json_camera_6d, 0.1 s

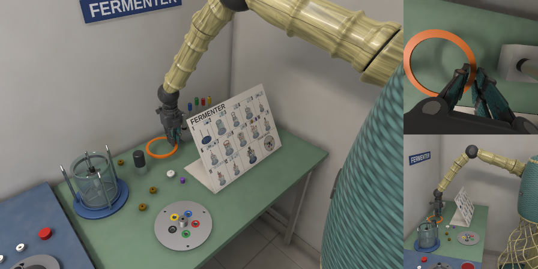R -125 22 1198, 3 80 60, 83 -35 43, 16. Base. Camera 784, -2 -80 -59
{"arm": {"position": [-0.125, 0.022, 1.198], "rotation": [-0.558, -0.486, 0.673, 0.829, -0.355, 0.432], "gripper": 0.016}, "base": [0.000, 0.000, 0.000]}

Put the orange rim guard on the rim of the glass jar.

{"arm": {"position": [-0.135, -0.020, 1.154], "rotation": [-0.551, -0.488, 0.677, 0.834, -0.350, 0.426], "gripper": 0.012}, "base": [0.000, 0.000, 0.000]}
